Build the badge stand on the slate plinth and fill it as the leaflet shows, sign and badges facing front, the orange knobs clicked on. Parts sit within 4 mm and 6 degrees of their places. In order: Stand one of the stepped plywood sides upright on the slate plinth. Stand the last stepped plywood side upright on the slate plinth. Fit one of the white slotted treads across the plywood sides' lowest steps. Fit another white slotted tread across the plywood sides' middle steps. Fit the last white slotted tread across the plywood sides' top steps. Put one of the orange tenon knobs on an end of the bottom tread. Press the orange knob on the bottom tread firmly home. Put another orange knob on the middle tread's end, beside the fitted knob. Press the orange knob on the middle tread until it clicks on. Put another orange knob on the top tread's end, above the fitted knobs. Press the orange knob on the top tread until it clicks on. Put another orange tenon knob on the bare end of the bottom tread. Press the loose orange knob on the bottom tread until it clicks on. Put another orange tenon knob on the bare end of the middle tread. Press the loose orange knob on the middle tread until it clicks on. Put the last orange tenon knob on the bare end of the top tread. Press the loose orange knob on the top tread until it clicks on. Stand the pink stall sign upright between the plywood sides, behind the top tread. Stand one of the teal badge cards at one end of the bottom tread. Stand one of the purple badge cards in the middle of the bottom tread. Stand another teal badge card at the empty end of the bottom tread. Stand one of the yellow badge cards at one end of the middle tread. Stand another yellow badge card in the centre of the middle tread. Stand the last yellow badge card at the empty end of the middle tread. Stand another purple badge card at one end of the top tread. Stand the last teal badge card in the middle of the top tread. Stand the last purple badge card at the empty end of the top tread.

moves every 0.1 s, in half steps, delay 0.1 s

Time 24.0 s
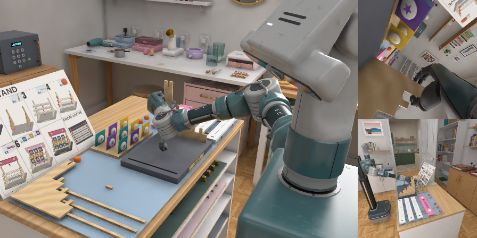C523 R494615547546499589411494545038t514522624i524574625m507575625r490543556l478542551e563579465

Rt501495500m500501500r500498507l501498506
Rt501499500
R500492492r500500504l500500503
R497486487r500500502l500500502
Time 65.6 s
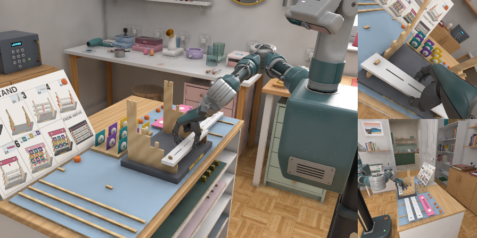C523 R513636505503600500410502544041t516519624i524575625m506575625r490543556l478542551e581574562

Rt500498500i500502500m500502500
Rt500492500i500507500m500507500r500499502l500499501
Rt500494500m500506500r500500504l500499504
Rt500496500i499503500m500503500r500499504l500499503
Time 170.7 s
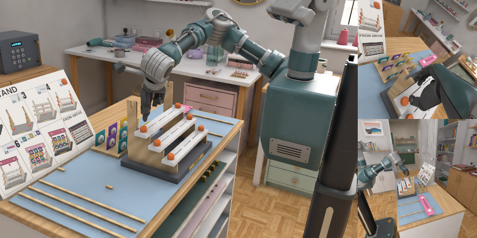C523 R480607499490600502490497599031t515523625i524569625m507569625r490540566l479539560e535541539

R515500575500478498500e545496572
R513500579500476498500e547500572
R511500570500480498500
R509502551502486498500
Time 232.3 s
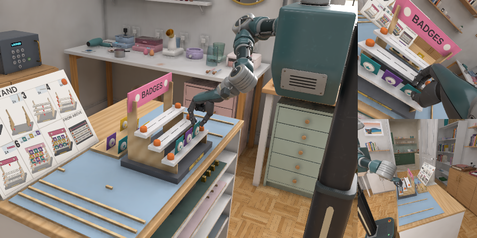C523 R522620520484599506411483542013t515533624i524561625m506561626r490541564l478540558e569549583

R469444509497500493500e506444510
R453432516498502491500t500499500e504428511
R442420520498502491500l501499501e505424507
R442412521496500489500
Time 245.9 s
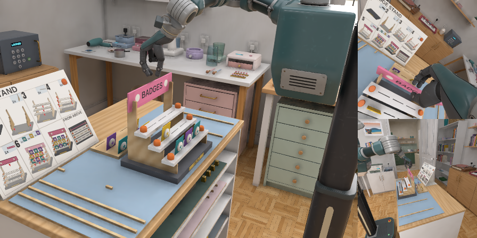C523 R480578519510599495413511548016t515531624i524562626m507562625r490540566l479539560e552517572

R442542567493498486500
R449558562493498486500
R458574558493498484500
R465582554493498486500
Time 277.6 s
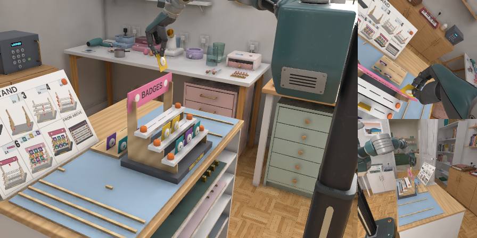C523 R490568537515599499412514545000t515540623i524553625m506553625r490543556l478542551e568514581

R558560472513500513500
R555580474515498514500
R552588471515498516500
R547588464513498515500e482546500
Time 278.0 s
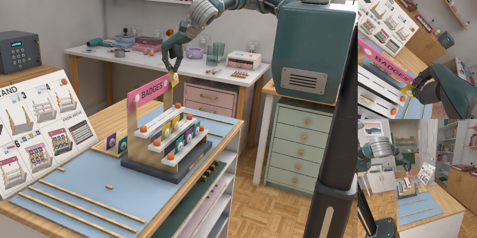C523 R502584532504600509411499545000t515540623i524553625m506553625r490543556l478542551e570521584

R544588459513498515500e465550490
R540586460511498515500e464560488
R528576469508498512500e470558489
R517564481505500507500
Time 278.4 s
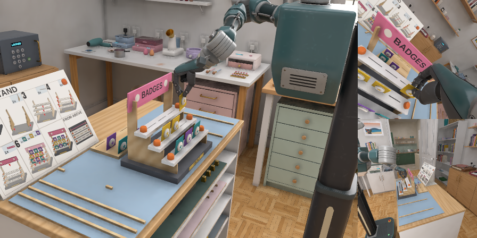C523 R509602525493598517411486543000t515540623i524553625m506553625r490543556l478542551e562533581

R508546492
R503530495
R501512496
hold
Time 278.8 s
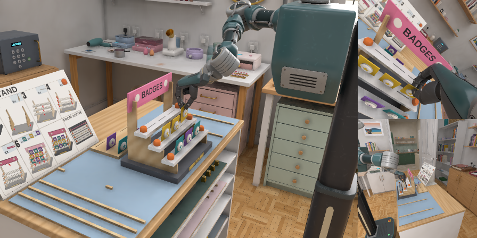C523 R510610524492598517411485544000t515540623i524553625m506553625r490543556l478542551e561539580

hold
R500500498
R502502498500500502500
R504506499t500510496m500494497
R504508499499500504500
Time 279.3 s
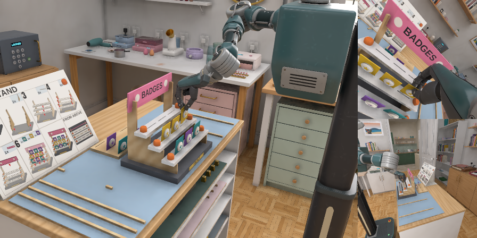C523 R511610525491598517411484544000t515540623i524553625m506553624r490543556l478542551e561540580

R502508498
R500508498500500502500
R498508498
R499508496
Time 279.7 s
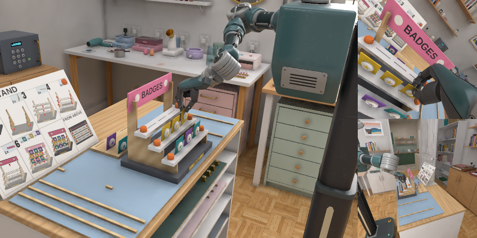C523 R510612525489598516412483544000t515540623i524553625m507553624r490543556l478542551e562541580

R499506494498500502500e502502500
R499504494495502503500e503498503
R501504496493502505500
R502502498491500504500
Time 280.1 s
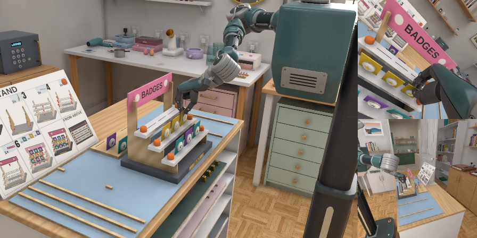C523 R510614524488598513412483545000t515540623i524553625m507553624r490543556l478542551e562542581

R504502501491498504500
R503504503493500505500
R503504503493500503500
R503504503494500501500
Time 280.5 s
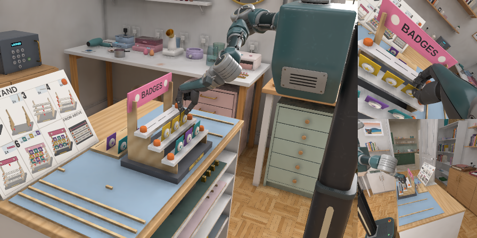C523 R511615525485599507413483546000t515540623i524553625m507553624r490543556l478542551e567542583

R502504502494500499500
R502504502
R500502500
hold
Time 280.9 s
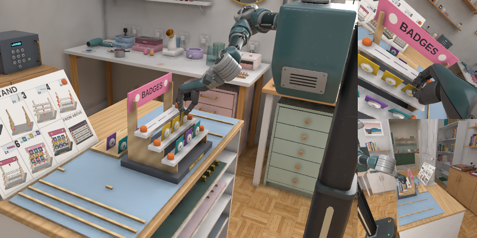C523 R511615526485599504413485546000t515540623i524552625m507553624r490543556l478542551e570542584

R501500496
hold
hold
hold
hold
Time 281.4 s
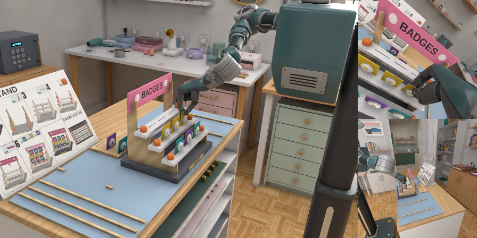C523 R511615526486599504413485546000t515540623i524552625m507553624r490543556l478542551e570542584

hold
R501500496502500500500t500507498i499496499m499496499
Rt500502500i500499500m500499500
Rt500499500i500501500m500501500
Rt500499500i500502500m500502500
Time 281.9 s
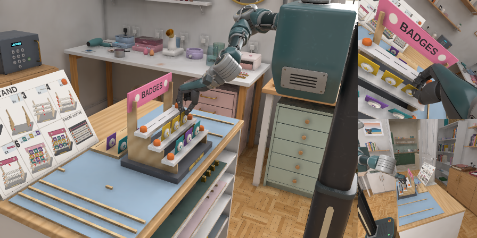C523 R511615525485599505413485546000t515539624i524553625m507554625r490543556l478542551e569542584

Rt500498499i500502499m500502499
Rt500498500i500503500m500503500
Rt500496500i500503500m500503500
Ri500505500m500504500r500498502l500499502
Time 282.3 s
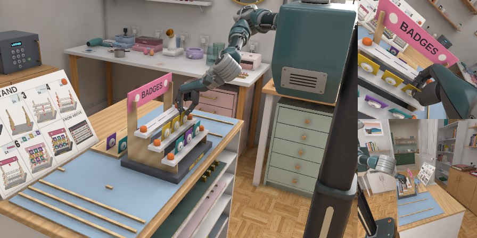C523 R511615525485599505413485546005t515537623i524556625m507557625r490543556l478542551e569542584

Ri500504500m500503500r500499504l500499503
Rt500498501r500498507l501498506
R500496498m500502501l500499504
R503488497r500500504l500500503
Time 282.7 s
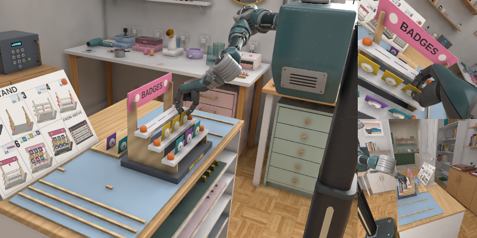C523 R511615526485599505413485546011t515534624i524560625m507560625r490541562l478540556e569542584

R505478495r500500502l500500502
R504462493r500500502
R496448489498500498500t500498500i500502501m500502500
R479436485497500493500r500500502l500500501e485454494
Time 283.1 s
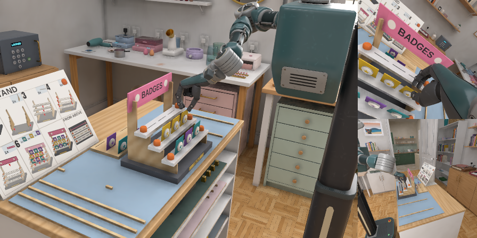C523 R511607525486599504413486546013t515533625i524561625m507561625r490541565l478540558e570539584

R463426481496500489500i500502500m500501500r500499501
R449418480495500487500r500499501
R443414481495500487500l501499501e472436481
R440416486495500487500e474438480
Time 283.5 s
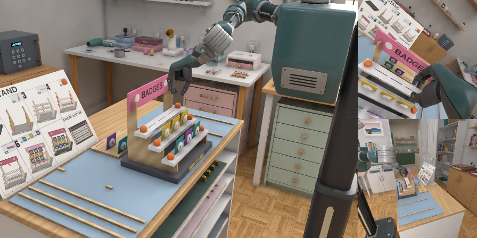C523 R501591521495600501412495547016t515531624i524562625m507562625r490540566l478540559e563526581

R434424491493500486500
R429442498493500486500
R421464502494500488500
R413490505494500488500
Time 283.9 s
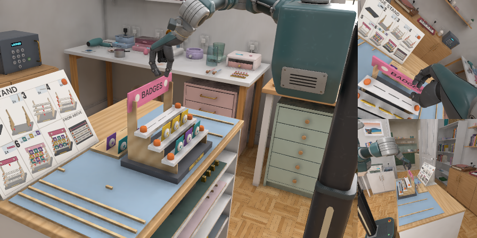C523 R486578521506600497412507547016t515531624i524562625m507562625r490540566l479539559e557518576

R406512507494500488500e448510466
R408534508492500488500e447520463
R415552505494500488500
R426570501494500488500
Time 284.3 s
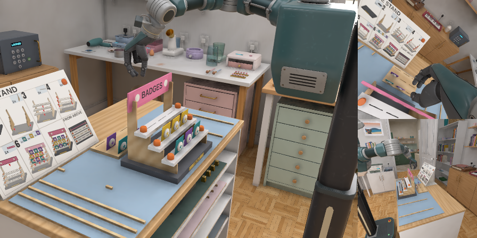C523 R466584522516598492413518546016t515531624i524562625m507562625r490540566l479539559e545522568

R436580500496500491500
R446588496496500491500
R450592495496498491500e454554448
R450592493496498491500
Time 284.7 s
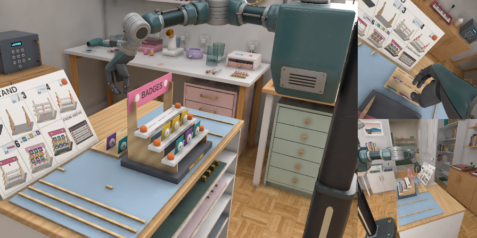C523 R453602521525596487414528544016t515531624i524562625m507562625r490540566l479539559e535534558

R452592493498500491500
R457594492497500493500
R467590492497500493500
R485578493
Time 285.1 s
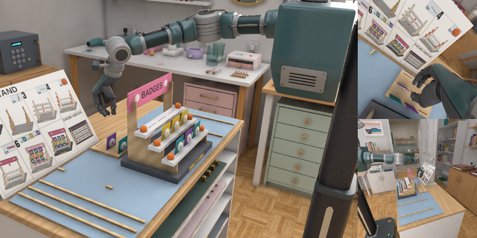C523 R443621520531594484416535542016t515531624i524562625m507562625r490540566l479539559e527547543

R500562492500500498500
R508542494
R510524494
R507510495
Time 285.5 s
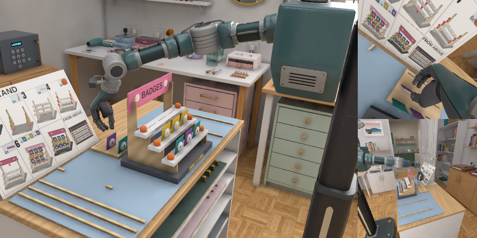C523 R443631519532593484417536542016t515531624i524562625m507562625r490540566l479539559e526553539

hold
hold
R505504497
R507512497
R509522496
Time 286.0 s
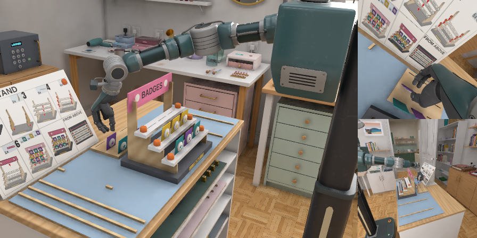C523 R444632519532593484417536542016t515531624i524562625m507562625r490540566l479539559e527554539

R512528494
R512526492e499510496
R507516495
R505504497
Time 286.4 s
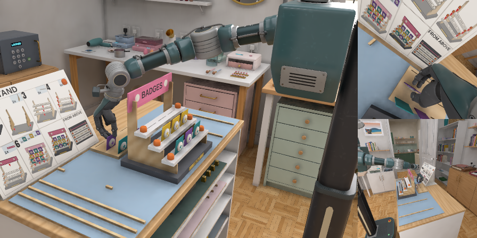C523 R446638518532593484417536543016t515531624i524562625m507562625r490540566l479539559e527556539

R503500497
hold
Rt500503500i500498500m500497500
Rt500505500i500496500m500495500
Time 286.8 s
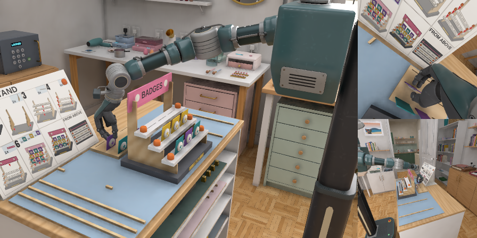C523 R446638518532593484417536543015t515532624i524562625m507562625r490540566l479539559e527556539

Rt500505500i500496500m500495500
Rt500505500i500495500m500494500
Rt500505500i500495500m500494500
Rt500505500i500495500m500494500
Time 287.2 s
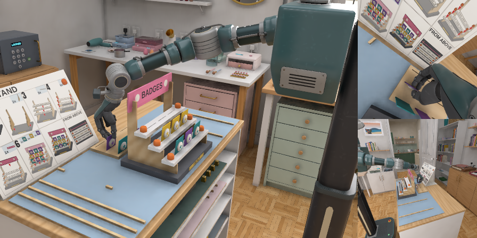C523 R446638518532593484417536543003t515538625i524557625m507555626r490540566l479539559e527556539

Rt500501500i500495500m500499499
Rt500503499i500497500m499497499
Rt501509497i499498499m499495497r500500499l500500499
Rt502515495i498496498m499492497r500500497l500500497
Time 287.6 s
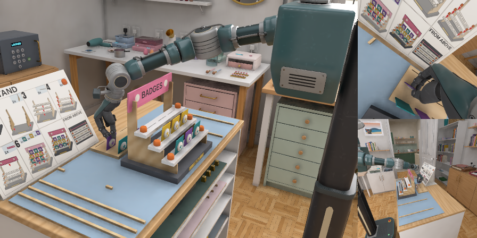C523 R446638518532593484417536543001t515538625i524554626m506555626r490540566l479539559e527556539

Rt502517494i498494497m499491496l501500497
Rr500500497
R505490497r500500497l501501498
R505478497m500490495l500500498
